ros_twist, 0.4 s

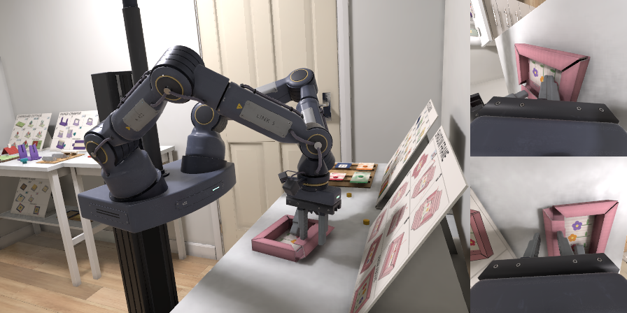R 566 -64 843, -6 0 -100, -100 1 6, 34. L 490 -4 815, -1 -72 -69, 2 69 -72, 0. Base. Camera 899 -747 1216, -60 77 -22, 80 60 -10

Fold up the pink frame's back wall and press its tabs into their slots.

right_twist: {linear: {x: 0.028, y: 0.000, z: 0.017}, angular: {x: 0.00, y: 0.58, z: 0.00}}
right_gripper: {position: 0.034}
left_twist: {linear: {x: 0.000, y: 0.000, z: 0.000}, angular: {x: 0.00, y: 0.00, z: 0.00}}
left_gripper: {position: 0.000}
cmd_vel: {linear: {x: 0.000, y: 0.000}, angular: {z: 0.000}}
